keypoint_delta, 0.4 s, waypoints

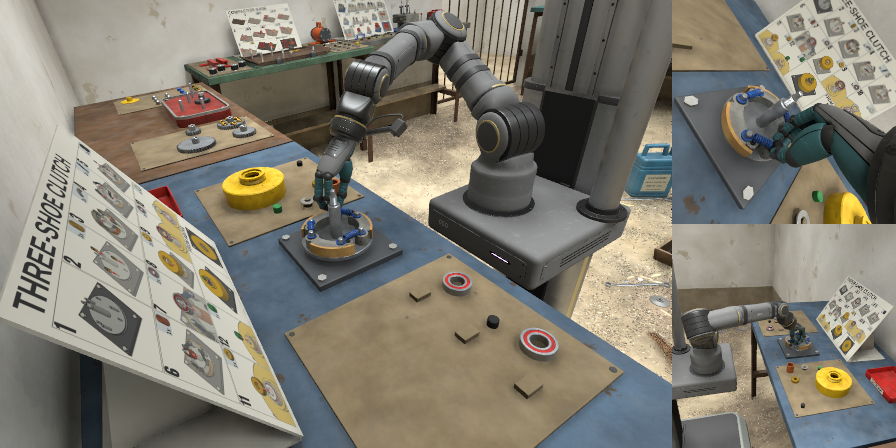R -28 346 605, -3 100 -2, -68 -3 -74, 7, tips 12 31 105, 20 50 105, 5 50 105. Base. Camera 405, -4 54 84, 100 8 0

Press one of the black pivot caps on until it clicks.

R500507500495500495505501505t503519492i498488496m500492497
